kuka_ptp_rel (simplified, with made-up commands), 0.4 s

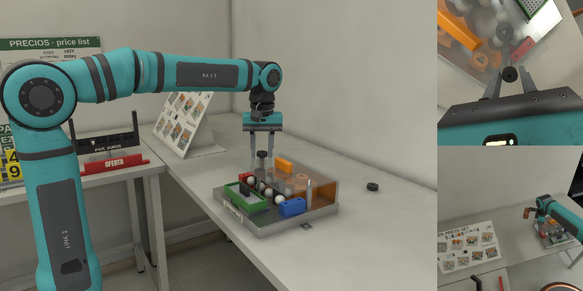R joints -29 -5 102 0 83 -51, 537 263 114, 0 0 -100, -98 17 -1, 38. Camera 341 -631 446, 7 94 -32, 100 -9 -3

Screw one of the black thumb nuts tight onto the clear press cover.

PTP_REL {A1 0.13, A2 -0.06, A3 0.05, A4 0.09, A5 -0.19, A6 -46.44}
